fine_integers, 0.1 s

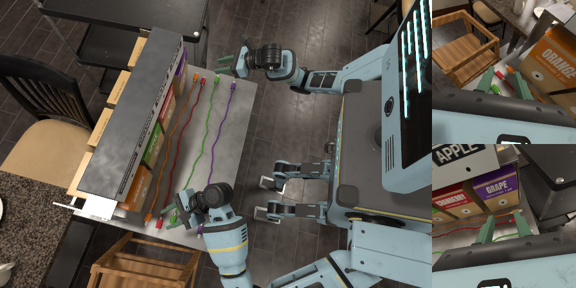R 564 -296 973, 83 2 -55, -1 -100 -5, 42. L 586 299 924, 64 48 -60, 61 -80 2, 42. Base. Camera 498 291 1717, 0 -34 -94, -97 -24 9
56423,-29561,97301,-27360,504,-14714,4167,58622,29872,92408,-24525,-8389,-12302,4167,0,0,0

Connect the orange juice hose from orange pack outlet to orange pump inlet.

57064,-29509,96612,-27879,2063,-14833,4167,58956,29893,91811,-23763,-9492,-11832,4167,-2,-8,-2
